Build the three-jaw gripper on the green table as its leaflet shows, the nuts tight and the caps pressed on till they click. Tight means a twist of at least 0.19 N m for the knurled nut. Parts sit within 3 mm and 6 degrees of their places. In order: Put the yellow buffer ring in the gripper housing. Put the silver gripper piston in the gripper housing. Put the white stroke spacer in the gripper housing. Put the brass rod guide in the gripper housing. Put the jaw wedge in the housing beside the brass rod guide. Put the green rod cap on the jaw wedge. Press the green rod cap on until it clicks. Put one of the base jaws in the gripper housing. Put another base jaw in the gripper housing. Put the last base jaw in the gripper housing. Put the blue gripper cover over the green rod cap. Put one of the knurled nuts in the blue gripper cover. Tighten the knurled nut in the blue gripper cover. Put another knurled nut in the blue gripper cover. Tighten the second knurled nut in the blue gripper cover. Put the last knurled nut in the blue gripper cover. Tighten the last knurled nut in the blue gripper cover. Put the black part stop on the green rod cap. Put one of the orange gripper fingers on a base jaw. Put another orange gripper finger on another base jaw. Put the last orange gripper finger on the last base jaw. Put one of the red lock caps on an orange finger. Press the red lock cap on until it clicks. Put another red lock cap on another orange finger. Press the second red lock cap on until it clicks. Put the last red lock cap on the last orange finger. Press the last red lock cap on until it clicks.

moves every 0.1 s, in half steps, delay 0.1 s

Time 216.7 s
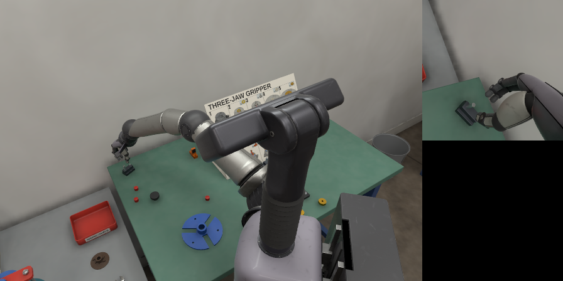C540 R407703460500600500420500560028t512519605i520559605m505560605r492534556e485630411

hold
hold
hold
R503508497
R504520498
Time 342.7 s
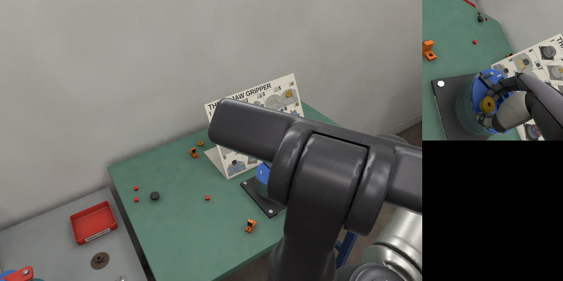C540 R556693417502600499409502542029t512519604i520560605m505560606r492534555e605624348

R497496500500358503500m500500499
R496496499500350503500
R494498498500362503500t500504500i500496500m500498499
R494496495500404503500m500499500
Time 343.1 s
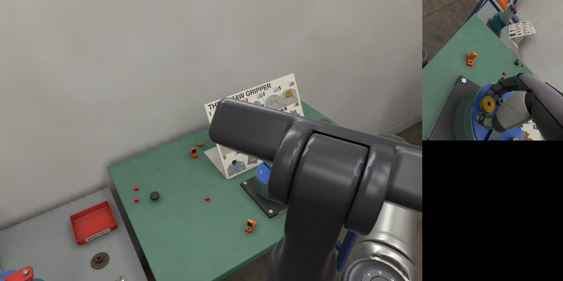C540 R556693418501600500407501463029t512519604i520560605m505560605r492534555e588630361

R497496495499450502500t500504500i500496500m500501500
R501496496498486499500t500499500i500496500m500501500
R501498496500518497500i500496500
R500498497500564497500i500496500e574486468
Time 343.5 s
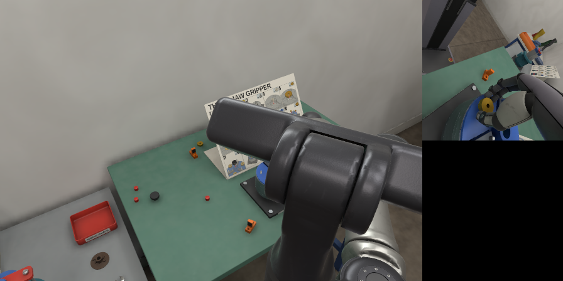C540 R555692417499600500422499437024t513521604i520555605m505560605r492534555e581632363

R500498497501608498500t500502500i499500500
R501498498503638500500t501508498i499498499m500497499r500500499
R500496497502646501500t501514497i499495498m500494498r500500497
R496496499502638504500t501516496i499492498m500493498
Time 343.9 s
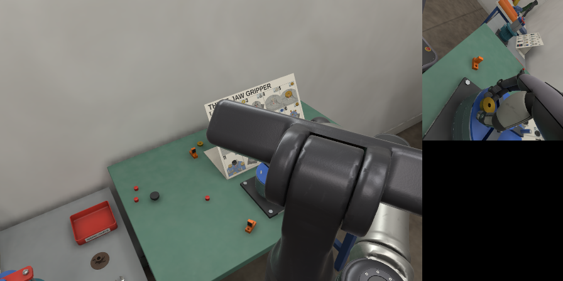C540 R556693417502600500400502491020t513524604i520555605m505559605r492534555e600627353

R496496499502628504500t501512497m500493498
R494496500502610504500t501512496i498490497m500492497r500500498e537458456
R496496502503592503500m500492498r500500498
R496496502503576503500r500500498
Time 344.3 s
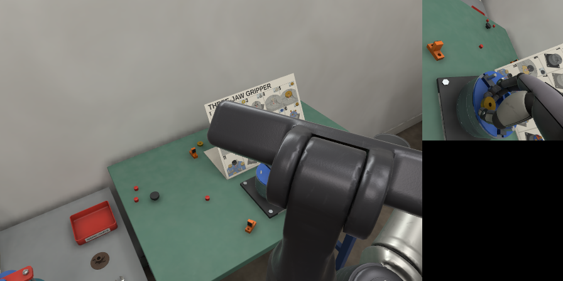C540 R555693417501600499418502558017t513526604i521554605m506559604r492534552e608620345

R496496502503566503500r500500498
R497496500502562501500
R499498502502558501500t501514496i498493498r500500498e404386524
R503496500500550500500t501511497i499494499m499495499r500501498e389390524
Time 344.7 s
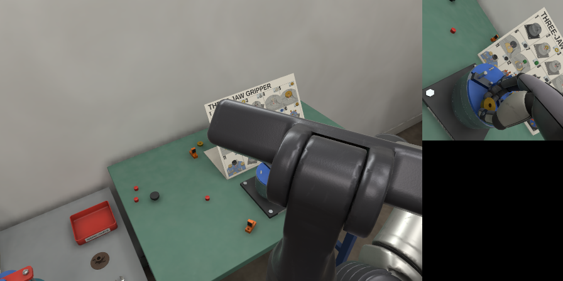C540 R555693417500600500446500584017t513525604i520553605m506557605r492534550e600606347

R503496500500542500500t501509498i499496499m499496499e413424516
R503496500500538500500t501511497i499494498e464470506
R503498500500538500500t501512496m500494497r500501499
R503496500502538501500t501514495i498492497m500493497e514510499
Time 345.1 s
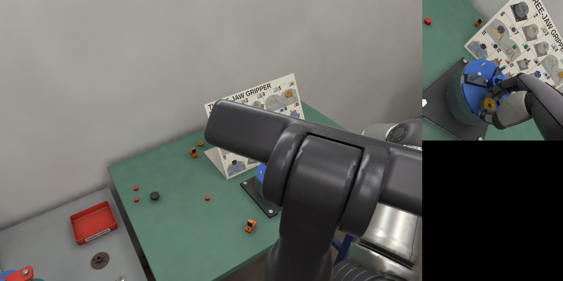C540 R554693417500600500468500595018t513525604i520554605m505558605r492535548e590597349

R503496500502540501500
R503496500500540500500t500513496
R503496500500552500500r500501500
R503496500500586500500
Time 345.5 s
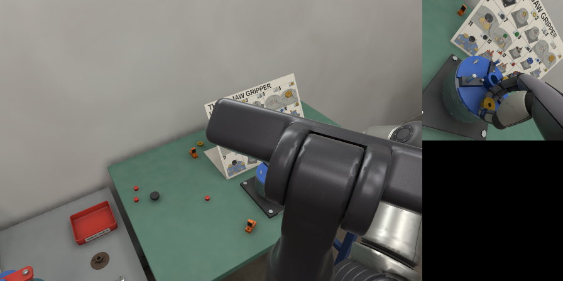C540 R554693417500600500489500599017t514526604i520554605m505558605r492536547e591599349

R503496500501620498500
R503496500501642498500
R504496498500650497500
R503496497500654497500
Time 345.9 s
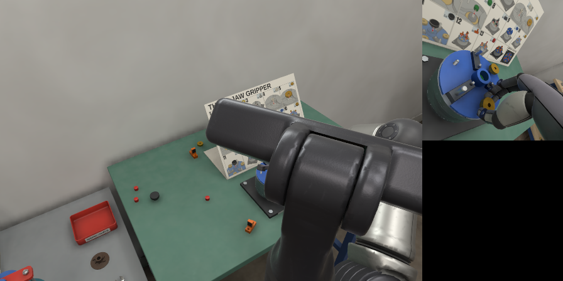C540 R554693418499600500551500586018t515525604i520554605m505557604r492537547e580600355

R502498494498654499500t498515495i499493498m500496498e412544546
R502498491498656499500
R502498491500654500500
R502498491497654500500e440586534
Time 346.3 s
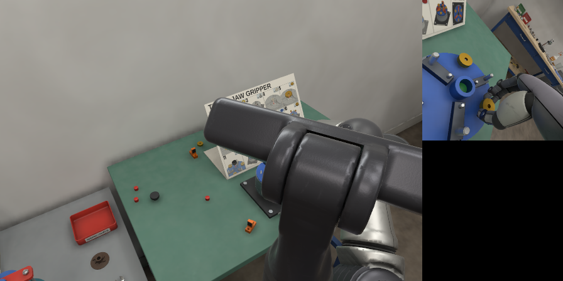C540 R555693419500600501599500516018t513524604i520552605m505556604r492537547e566608363

R501498490497636500500e456588528
R499498489496592502500
hold
hold
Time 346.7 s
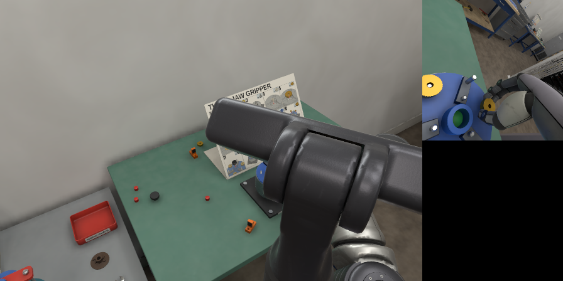C540 R555693419501600501586500449018t512524604i520552605m505557604r492537547e560619366

hold
hold
R498496496500500500500
Rt502516495i499495499
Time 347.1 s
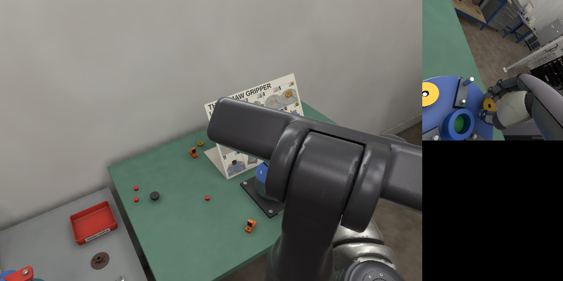C540 R555693419501600501584500446018t512524604i520552605m505557604r492537547e560619366

hold
hold
R500498497500500500500
hold
hold
